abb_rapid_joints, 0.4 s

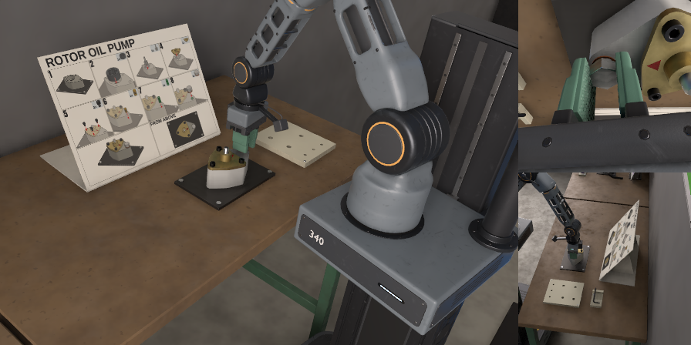R joints 91 34 116 0 29 162, 50 -404 81, 0 0 -100, 96 28 0, 23. Torso joints 591. Base. Camera 832 405 737, -61 -58 -55, -74 66 11
MoveAbsJ [91.4,34.3,116.1,-0.1,29.4,162.3], vmax, fine, tool0;
g_MoveTo 22.6;
Set_torso [591.4];
Set_base [0.0,0.0,0.0];

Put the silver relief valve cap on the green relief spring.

MoveAbsJ [91.4,34.4,116.0,-0.1,29.5,162.5], vmax, fine, tool0;
g_MoveTo 37.6;
Set_base [-0.1,0.0,0.0];
